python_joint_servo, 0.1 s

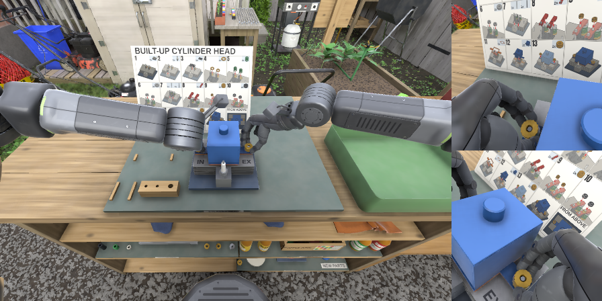R joints 100 45 -102 107 85 -42 44, 463 -74 95, -16 30 -94, 89 46 -1, 18, tips 15 31 124, 24 64 125, 6 63 125, -10 41 64, -21 39 58. L joints 105 29 -106 118 55 -88 141, 460 81 96, 22 -26 -94, -75 -66 0, 18, tips 16 -30 125, 24 -62 125, 6 -63 125, -10 -40 64, -21 -40 58. Torso joints 274. Base. Head 0 45. Camera 71 -3 497, 68 0 -73, 0 -100 0
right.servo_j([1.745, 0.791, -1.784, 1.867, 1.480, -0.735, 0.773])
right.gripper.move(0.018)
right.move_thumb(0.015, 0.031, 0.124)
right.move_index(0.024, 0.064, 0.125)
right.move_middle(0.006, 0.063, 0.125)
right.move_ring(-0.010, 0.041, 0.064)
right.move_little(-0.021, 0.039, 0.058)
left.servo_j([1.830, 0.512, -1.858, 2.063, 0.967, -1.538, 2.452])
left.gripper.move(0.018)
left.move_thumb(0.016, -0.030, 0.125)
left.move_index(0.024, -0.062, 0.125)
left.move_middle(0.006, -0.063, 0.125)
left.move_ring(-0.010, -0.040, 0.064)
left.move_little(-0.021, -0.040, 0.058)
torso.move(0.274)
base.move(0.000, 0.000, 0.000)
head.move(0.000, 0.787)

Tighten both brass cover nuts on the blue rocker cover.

right.servo_j([1.683, 0.790, -1.692, 2.001, 1.095, -0.937, 1.351])
right.gripper.move(0.002)
right.move_thumb(0.018, 0.056, 0.114)
right.move_index(0.022, 0.050, 0.120)
right.move_middle(0.005, 0.050, 0.120)
right.move_ring(-0.010, 0.041, 0.061)
right.move_little(-0.020, 0.040, 0.056)
left.servo_j([1.849, 0.649, -1.879, 2.102, 0.919, -1.269, 2.137])
left.gripper.move(0.002)
left.move_thumb(0.018, -0.059, 0.113)
left.move_index(0.022, -0.049, 0.120)
left.move_middle(0.005, -0.052, 0.120)
left.move_ring(-0.010, -0.040, 0.061)
left.move_little(-0.020, -0.039, 0.056)
torso.move(0.272)
